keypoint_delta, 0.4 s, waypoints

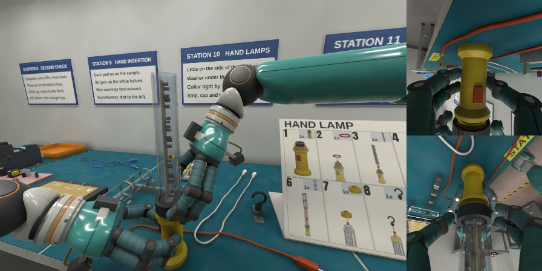R -49 162 232, -51 84 -20, 36 0 -93, 61, tips 0 -39 146, 12 39 147, -12 39 147. L -64 231 228, 85 44 30, -33 0 94, 32, tips 0 24 145, 12 -25 146, -12 -25 146. Base. Camera 283, 0 20 98, 100 0 0

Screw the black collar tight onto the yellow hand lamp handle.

R482497518503505454557504476t500500500i500500500m500500500 L500500500504500486495500514t500467484i500527490m500527490 B500500500
